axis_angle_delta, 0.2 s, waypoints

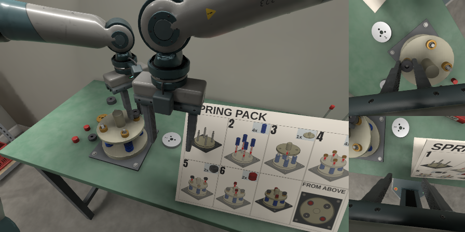R 386 113 207, 0 0 -100, 0 -100 0, 80. L 526 291 137, 0 -1 -100, -86 51 0, 30. Base. Head 17 41. Camera 135 26 522, 72 22 -66, 29 -96 0

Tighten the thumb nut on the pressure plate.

right position: 0.0 0.0 0.0
left position: 0.1 0.3 0.0; rotation: 0.02 -0.01 -1.00 35.0; gripper: 0.0
base: 0.0 0.0 0.0
